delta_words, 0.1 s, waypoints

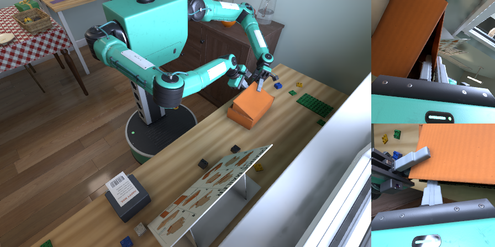R 300 710 823, 61 78 10, -45 45 -77, 0. L 354 710 799, -34 19 -92, 23 -93 -28, 8. Base. Camera 804, -2 77 64, 100 2 0

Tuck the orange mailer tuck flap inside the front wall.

R left 14 up 21 near 6 cw 6 tipleft 1 L left 1 down 1 away 2 cw 1 tipleft 1 close 1 B500500500
